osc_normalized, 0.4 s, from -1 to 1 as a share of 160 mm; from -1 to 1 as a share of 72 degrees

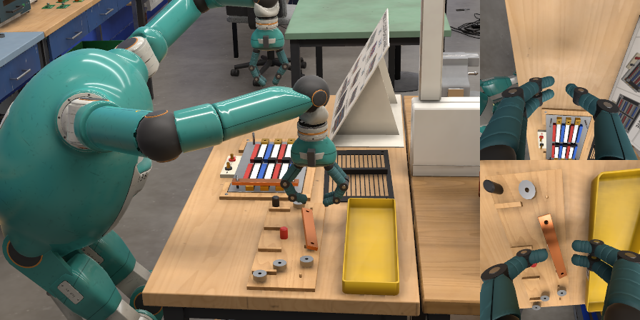R 569 -360 63, 2 1 -100, 99 -11 2, 32, tips 0 -25 129, 12 24 131, -12 24 131. L 446 293 126, 0 0 -100, 100 -6 -1, 17, tips 0 17 146, 12 -16 147, -12 -17 147. Base. Camera 575 -1830 779, -10 92 -39, 100 8 -6

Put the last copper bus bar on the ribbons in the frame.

[0.007, -0.014, -0.083, -0.005, 0.005, 0.018, 0.49, 0.000, 0.000, 0.000, 0.000, 0.000, 0.000, 0.000, 0.000, 0.000, 0.000, 0.000, 0.000, 0.000, 0.000, 0.000, 0.74, 0.000, 0.000, 0.000, 0.000, 0.000, 0.000, 0.000, 0.000, 0.000, 0.000, 0.000, 0.000]
